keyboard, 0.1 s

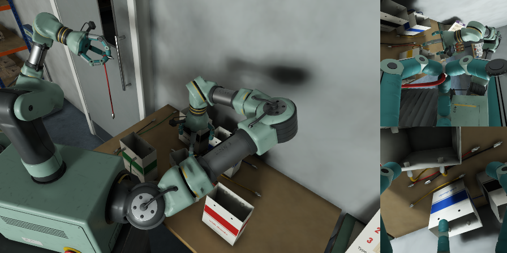R 56 681 654, 0 100 0, 19 0 98, 122, tips 0 -69 146, 60 34 146, -60 35 146. L -269 431 819, 92 34 -19, 35 -94 2, 7, tips 0 12 132, 10 -5 132, -10 -5 132. Base. Camera 1801, 4 68 73, 100 -6 0

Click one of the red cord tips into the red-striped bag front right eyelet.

R> a1 L> a1 x1 B 0 0 -0.9
